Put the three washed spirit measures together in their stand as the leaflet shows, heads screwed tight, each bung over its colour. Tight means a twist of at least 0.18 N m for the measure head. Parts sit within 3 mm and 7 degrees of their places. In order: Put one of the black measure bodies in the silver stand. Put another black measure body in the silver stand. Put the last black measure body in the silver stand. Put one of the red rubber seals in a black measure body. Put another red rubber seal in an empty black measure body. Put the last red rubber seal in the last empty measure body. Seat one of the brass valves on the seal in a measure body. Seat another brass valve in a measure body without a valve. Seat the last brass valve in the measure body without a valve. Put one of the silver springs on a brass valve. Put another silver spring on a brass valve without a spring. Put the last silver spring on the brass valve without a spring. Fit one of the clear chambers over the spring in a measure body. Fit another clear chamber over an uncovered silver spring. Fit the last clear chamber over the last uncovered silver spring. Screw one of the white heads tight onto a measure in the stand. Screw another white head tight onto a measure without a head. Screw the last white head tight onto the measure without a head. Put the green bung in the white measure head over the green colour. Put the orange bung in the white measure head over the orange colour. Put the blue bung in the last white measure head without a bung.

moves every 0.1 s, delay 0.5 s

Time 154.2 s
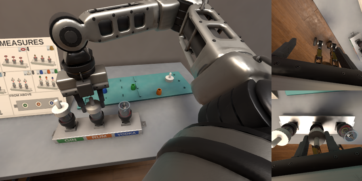C540 R465571312499600500599500515044e530511343 L380529252500600500567500574110e399488184 E453541

R500500499500509500500
R500500499500518500500
R500500500499514500500
R500500500499506500500
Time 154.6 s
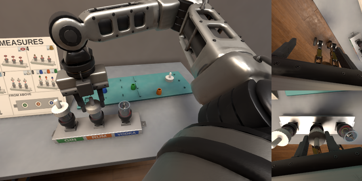C540 R465571312499600500593501536044e530511343 L380529252500600500567500574110e399488184 E453541

hold
hold
R500500500500503500516
hold
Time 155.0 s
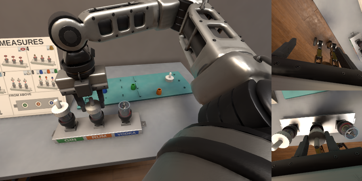C540 R465571312499600501598500522044e530511343 L380529252500600500567500574110e399488184 E453541

hold
hold
R500493501500500500500
R501481501500498500500
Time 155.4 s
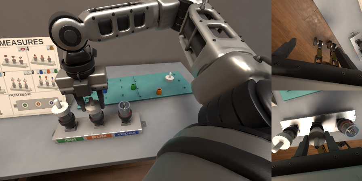C540 R465571312499600500598501521049e530511343 L380529252500600500567500574110e399488184 E453541

R505468505500492500500
R512456512500484500500
R523459522500478500500e529494497
R535475532500476500500e542505498
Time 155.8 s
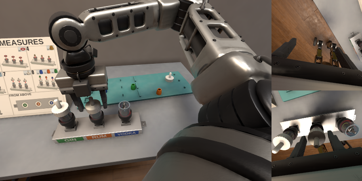C540 R465570312499600500598501519060e530511343 L380529252500600500567500574110e399488184 E453541

R542492539500476500500
R545505542501476499500
R545512543501476499500
R545514543500476499500
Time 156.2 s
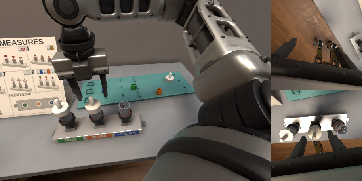C540 R469555316499600500594501535060e538507342 L380529252500600500567500574110e399488184 E453541

R545514542500475499500
R545514542501475500500
R545514543501476500500
R545514543501476499500
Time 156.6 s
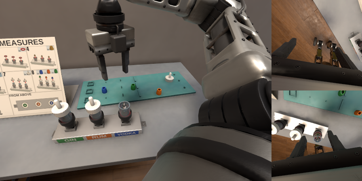C540 R489553335499600500571501570060e559518340 L380529252500600500567500574110e399488184 E453541

R545514543501476499500
R545514543501476499500
R545515543501476499500
R545516543501475499500
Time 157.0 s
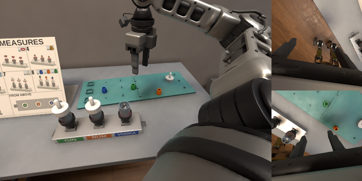C540 R507558351499600499545502589060e575527333 L380529252500600500567500574110e399488184 E453541

R540523539501475499500
R533536532502476500500
R523540522502478500500
R512534512501482499500
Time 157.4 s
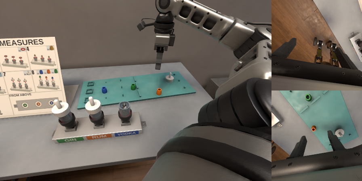C540 R526564370499600499509501600060e582531328 L380529252500600500567500574110e399488184 E453541

R504523504501488499500
R500511501
R500502500501499500500
R500500500
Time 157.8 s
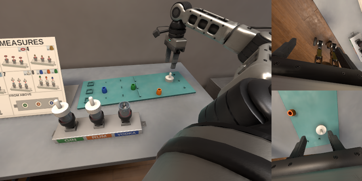C540 R542576385499600499473501596060e584533327 L380529252500600500567500574110e399488184 E453541

hold
R500507501
R500520500
R500528500
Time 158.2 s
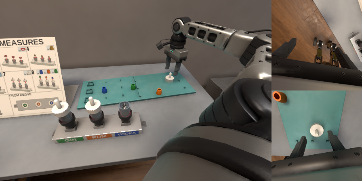C540 R544584387500600500459500591060e584533327 L380529252500600500567500574110e399488184 E453541

R500527500
R500519500
R500509500
hold
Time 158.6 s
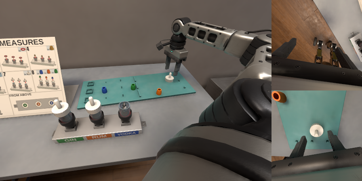C540 R544587387500600500459500591060e584533327 L380529252500600500567500574110e399488184 E453541

hold
R500500500500500500479
hold
hold
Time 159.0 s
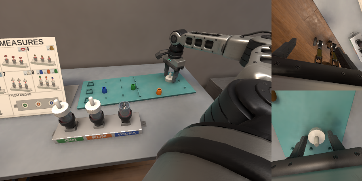C540 R544597387500600500459500591060e584533327 L380529252500600500567500574110e399488184 E453541

hold
R500498500500499500500
R499486499500496500500
R497473497500490500500
